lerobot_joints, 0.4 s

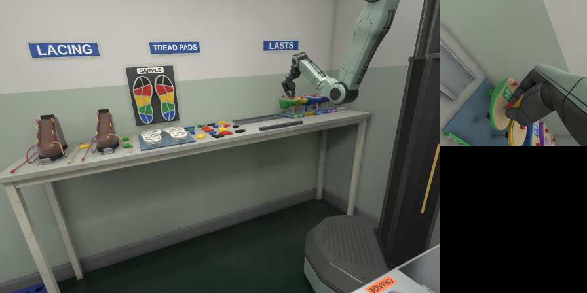R joints 45 13 114 -17 -82 -12, 433 -449 961, -20 -32 -93, 71 -70 9, 0, tips 19 41 148, 22 69 150, 8 53 83, -13 49 74. Torso joints 671. Base. Camera 292 1085 1111, 38 -87 -31, -92 -38 -7
{"j1.pos": 45.3, "j2.pos": 12.7, "j3.pos": 113.7, "j4.pos": -16.7, "j5.pos": -82.4, "j6.pos": -11.8, "grip.pos": 0, "thumb_x.pos": 19.2, "thumb_y.pos": 41.4, "thumb_z.pos": 148.1, "index_x.pos": 21.6, "index_y.pos": 68.7, "index_z.pos": 150.1, "middle_x.pos": 8.1, "middle_y.pos": 52.6, "middle_z.pos": 82.7, "ring_x.pos": -13.4, "ring_y.pos": 49.4, "ring_z.pos": 73.7, "t1.pos": 671.2, "forward.pos": 0.0, "left.pos": 0.0, "turn_left.pos": 0.0}

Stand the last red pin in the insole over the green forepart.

{"j1.pos": 45.3, "j2.pos": 12.5, "j3.pos": 113.3, "j4.pos": -16.7, "j5.pos": -81.9, "j6.pos": -11.6, "grip.pos": 0, "thumb_x.pos": 19.6, "thumb_y.pos": 44.7, "thumb_z.pos": 147.4, "index_x.pos": 21.4, "index_y.pos": 65.6, "index_z.pos": 149.2, "middle_x.pos": 8.0, "middle_y.pos": 52.6, "middle_z.pos": 82.5, "ring_x.pos": -13.3, "ring_y.pos": 49.5, "ring_z.pos": 73.6, "t1.pos": 671.1, "forward.pos": 0.0, "left.pos": 0.0, "turn_left.pos": 0.0}
